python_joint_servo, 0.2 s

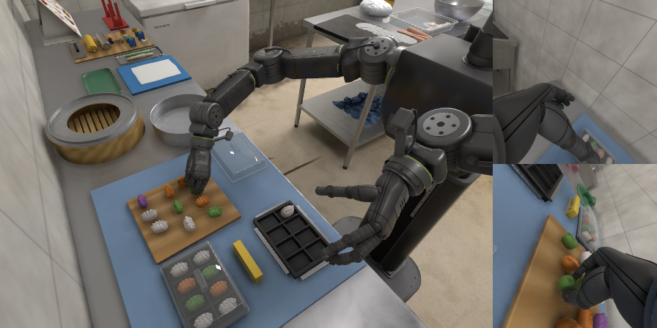R joints 59 62 -64 87 93 -46 -56, 592 -312 51, 33 -12 -94, 43 90 3, 7, tips 13 24 104, 13 53 105, 5 36 61, -8 34 54, -18 33 49. L joints 134 32 -120 125 -128 69 3, 545 58 315, 65 -59 -48, -61 -78 14, 81, tips 13 10 103, 18 -89 104, 3 -90 105, -11 -90 102, -24 -88 86. Torso joints 707. Camera 772 182 671, -40 -57 -72, -82 57 0
right.servo_j([1.027, 1.077, -1.120, 1.523, 1.621, -0.811, -0.978])
right.gripper.move(0.007)
right.move_thumb(0.013, 0.024, 0.104)
right.move_index(0.013, 0.053, 0.105)
right.move_middle(0.005, 0.036, 0.061)
right.move_ring(-0.008, 0.034, 0.054)
right.move_little(-0.018, 0.033, 0.049)
left.servo_j([2.346, 0.562, -2.100, 2.182, -2.230, 1.202, 0.052])
left.gripper.move(0.081)
left.move_thumb(0.013, 0.010, 0.103)
left.move_index(0.018, -0.089, 0.104)
left.move_middle(0.003, -0.090, 0.105)
left.move_ring(-0.011, -0.090, 0.102)
left.move_little(-0.024, -0.088, 0.086)
torso.move(0.707)

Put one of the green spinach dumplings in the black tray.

right.servo_j([1.080, 1.095, -1.101, 1.577, 1.604, -0.875, -0.908])
right.gripper.move(0.000)
right.move_thumb(0.013, 0.027, 0.104)
right.move_index(0.013, 0.049, 0.105)
right.move_middle(0.005, 0.036, 0.058)
right.move_ring(-0.008, 0.034, 0.052)
right.move_little(-0.018, 0.033, 0.048)
